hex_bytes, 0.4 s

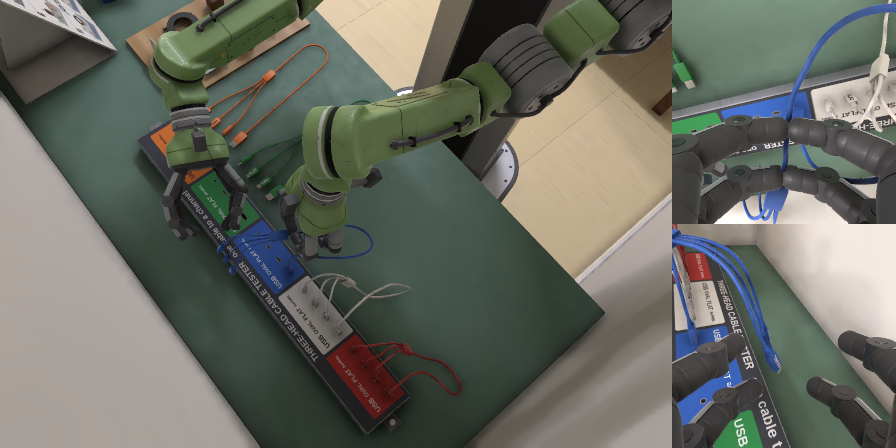R -139 882 332, 20 40 -89, -95 -15 -28, 63, tips 19 -34 147, 18 46 147, -18 24 147, -18 -24 146. L 6 836 308, -14 99 -6, 40 0 -92, 0, tips 18 9 131, 18 -5 132, -18 -7 132, -18 7 132. Base. Camera 980, 6 93 36, 100 -6 0

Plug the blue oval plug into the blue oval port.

8477228DC52180B6F3B588008358018007478008008008008008008007FE804803800800800FFF800800800800800800800800800800800800800800800
